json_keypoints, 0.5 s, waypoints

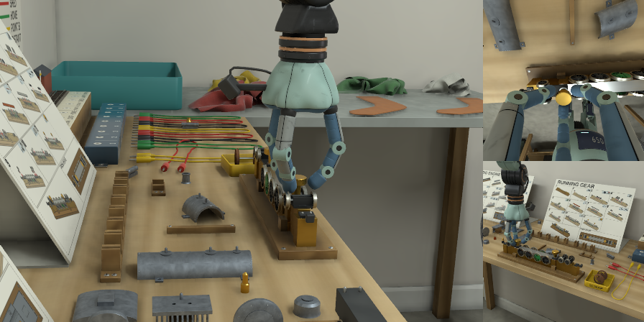R 361 194 81, 0 0 -100, -34 -94 0, 29, tips 0 -23 147, 20 11 147, -19 11 147. Base. Camera 340 1053 304, 10 -97 -23, -99 -11 3
{"arm": {"points": [360.9, 194.0, 200.8, 369.0, 217.1, 80.8, 352.5, 171.1, 80.8], "thumb": [0.0, -22.8, 146.8], "index": [19.7, 10.7, 146.8], "middle": [-19.2, 11.0, 147.1]}, "base": [0.0, 0.0, 0.000]}

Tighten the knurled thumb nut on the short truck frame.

{"arm": {"points": [361.3, 193.9, 200.8, 344.0, 211.7, 80.8, 378.5, 175.9, 80.8], "thumb": [0.0, -23.3, 146.8], "index": [20.3, 11.5, 146.8], "middle": [-19.1, 11.0, 147.0]}, "base": [-0.4, 0.1, 0.000]}
